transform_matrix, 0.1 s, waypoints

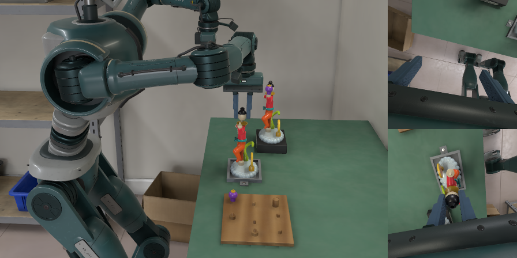R 437 54 186, 0 0 -100, -100 1 0, 24. L 325 343 252, 0 0 -100, 0 -100 0, 110. Base. Camera 413 -1366 702, -8 93 -37, 100 8 -1
right matrix: -0.010 -1.000 -0.002 0.437 -1.000 0.010 -0.001 0.054 0.001 0.002 -1.000 0.186; gripper: 0.024
left matrix: 1.000 0.000 0.000 0.325 0.000 -1.000 -0.001 0.343 0.000 0.001 -1.000 0.252; gripper: 0.110
base: 0.000 0.000 0.000

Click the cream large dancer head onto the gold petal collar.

right matrix: -0.006 -1.000 -0.004 0.437 -1.000 0.006 -0.002 0.054 0.002 0.004 -1.000 0.169; gripper: 0.002
